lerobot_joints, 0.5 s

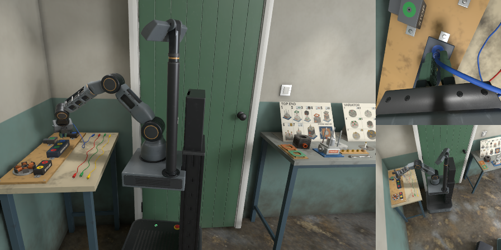R joints 1 35 91 -36 39 75, 623 -80 98, 32 -38 -87, -77 -64 -1, 11. Torso joints 483. Base. Camera -180 1186 631, 4 -95 -32, -100 -6 5
{"j1.pos": 1.0, "j2.pos": 35.3, "j3.pos": 91.0, "j4.pos": -36.1, "j5.pos": 38.8, "j6.pos": 75.0, "grip.pos": 11, "t1.pos": 482.9, "forward.pos": 0.0, "left.pos": 0.0, "turn_left.pos": 0.0}

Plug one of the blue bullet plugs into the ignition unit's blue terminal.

{"j1.pos": 0.8, "j2.pos": 36.8, "j3.pos": 90.8, "j4.pos": -37.8, "j5.pos": 38.0, "j6.pos": 77.1, "grip.pos": 0, "t1.pos": 482.9, "forward.pos": 0.0, "left.pos": 0.0, "turn_left.pos": 0.0}
